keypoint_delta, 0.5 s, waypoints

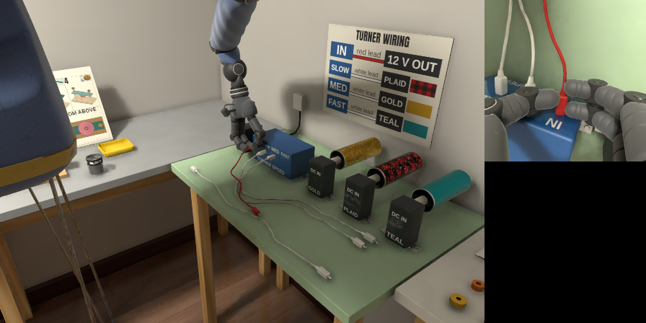R 16 536 1160, 18 95 -25, -61 30 73, 5, tips 0 -18 159, 15 8 159, -15 10 161. Base. Camera 586, -1 45 89, 100 2 0

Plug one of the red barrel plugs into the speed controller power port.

R499499500512495486490507514t500495500i500514501m500512499 B500500500
